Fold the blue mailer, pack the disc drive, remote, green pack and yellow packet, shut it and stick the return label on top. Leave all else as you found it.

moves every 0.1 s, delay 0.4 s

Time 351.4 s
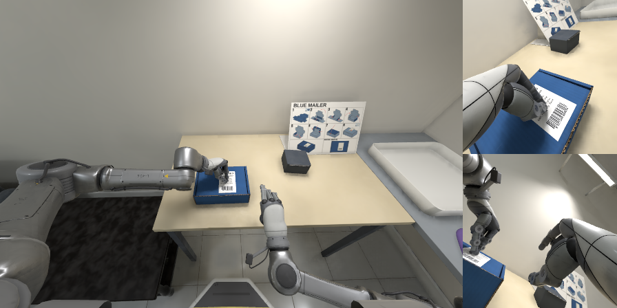C545 R526626324498547588498412547035t513516634i516586635m507547580r489544571e611631242 L492642354529594482445501416000t518454633i518446635m507451568r489454560e381582310 E500545

L501493475t505463479
L501500468t505463479
L500507480t505463479
L500512494t508465480i509538477m500500499
L500514500t506473485i507530483m500499497r500499498
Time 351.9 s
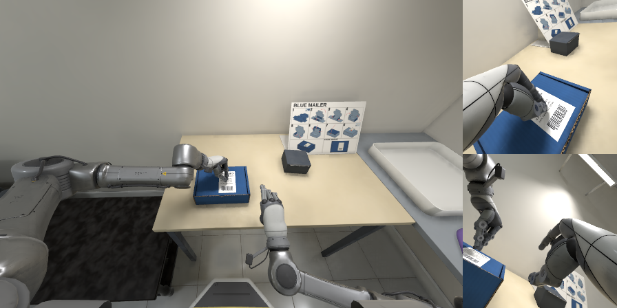C545 R526626324497547588499412547035t513516634i516586635m507547580r489544571e611631242 L492638353529594482445500416000t518454633i518445635m507451568r489454560e380580310 E500545

L500511499t504481490i505522489
L500506498t502490494i503513494m500499497r500499498
L500504498t500498498i501503499m500499498r500499498
Lt500501499i501500500m500501502r500500501
Lm500502505r500501503
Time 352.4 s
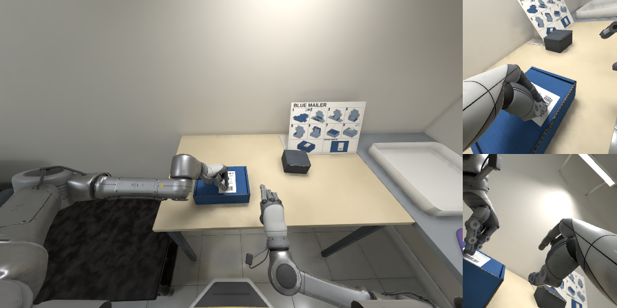C545 R526626324498547588498412547035t513516634i516586635m507547580r489544571e611631242 L492642345529594482446500416000t518454633i518445635m507451567r489453560e379586306 E500545

Lt503487495i502512495m500502507r500502505
Lt506472488i505526486r500502504
Lt508462480i507536476m500500501r500500501
Li507536476r500499499
Lt508464480m500499498r500499498
